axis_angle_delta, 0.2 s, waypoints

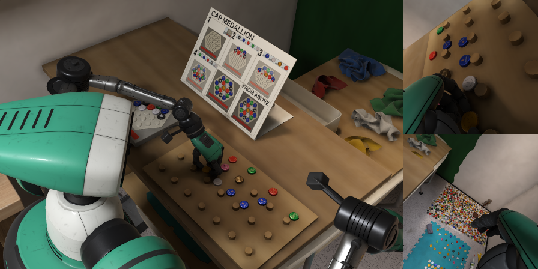R 409 -422 1225, 0 0 -100, 100 0 0, 96, tips 15 -12 123, 21 106 124, 4 106 125, -13 107 122, -28 104 102. L 465 144 865, -1 2 -100, -33 94 3, 13, tips 17 -27 106, 17 -65 107, 6 -44 72, -10 -40 65, -21 -39 58. Base. Camera -70 -586 1914, 41 58 -70, 82 -57 0

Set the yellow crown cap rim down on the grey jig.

right position: 0.0 0.0 0.1; rotation: -0.44 0.90 -0.03 0.2
left position: 0.0 0.0 1.2; rotation: 0.07 -0.82 0.57 0.4; gripper: 0.0; thumb: 0.0 -0.2 0.0; index: 0.1 0.4 -0.1; middle: 0.0 0.0 -0.4; ring: 0.0 0.0 -0.4; little: 0.0 -0.1 -0.4
base: 0.0 0.0 -0.1
